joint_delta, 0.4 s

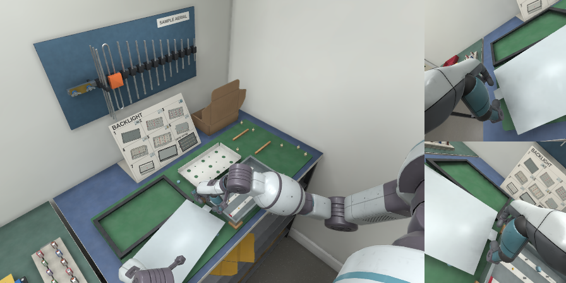R joints 30 14 -36 113 6 -87 29, 605 7 893, -1 0 -100, 98 19 -1, 27, tips 24 26 133, 25 91 135, 9 54 93. L joints 8 52 -11 123 26 -73 44, 542 368 894, 0 -1 -100, -98 -17 0, 27, tips 24 -25 133, 25 -91 135, 8 -55 93. Torso joints 551. Base. Camera 162 448 1783, 52 -54 -65, -71 -70 1

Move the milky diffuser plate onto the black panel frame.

R491502498486495523500501i500500500m500500500 L494491493486486517498501t500500500i499500500m500500499 B500500500
